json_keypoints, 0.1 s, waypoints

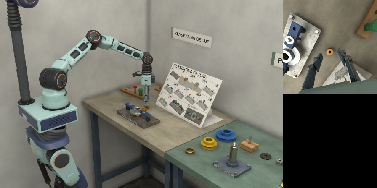R 640 -16 55, 0 0 -100, 71 71 0, 61. Base. Camera -692 -1642 988, 57 72 -39, 78 -62 -1
{"arm": {"points": [639.8, -16.2, 175.4, 611.1, -45.3, 55.5, 668.7, 12.3, 55.3]}, "base": [0.0, 0.0, 0.000]}

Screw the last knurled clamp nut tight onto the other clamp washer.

{"arm": {"points": [639.7, -17.0, 172.1, 611.0, -45.9, 52.2, 668.8, 11.4, 52.1]}, "base": [-0.3, 0.0, 0.000]}
